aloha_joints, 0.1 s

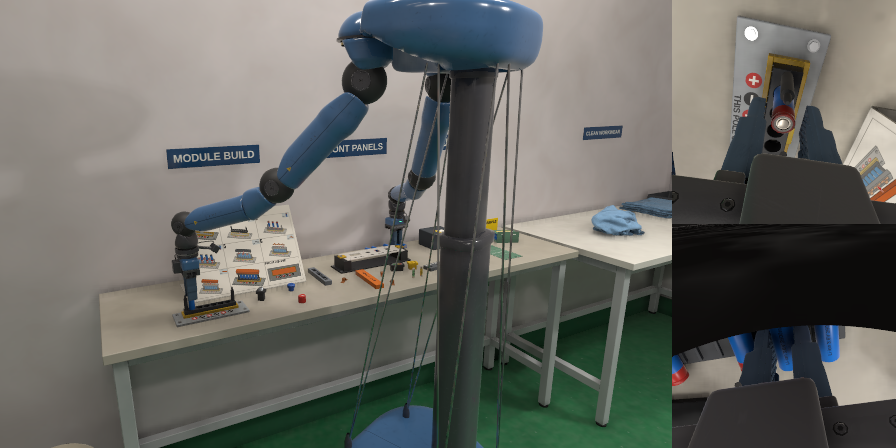R joints 40 22 52 0 -74 -22, 433 -517 26, 0 0 -100, -32 -95 0, 17. L joints 27 36 38 0 -74 39, 561 458 77, 0 0 -100, 92 -40 0, 30. Torso joints 831. Base. Camera -651 1222 645, 62 -75 -25, -77 -63 -1
[0.469, 0.629, 0.662, 0.003, -1.290, 0.686, 0.32, 0.705, 0.380, 0.916, -0.002, -1.296, -0.383, 0.18, 0.831, 0.000, 0.000, 0.000]

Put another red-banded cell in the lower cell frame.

[0.468, 0.595, 0.773, 0.009, -1.373, 0.678, 0.32, 0.698, 0.339, 1.031, -0.007, -1.359, -0.384, 0.14, 0.831, 0.000, 0.000, 0.000]
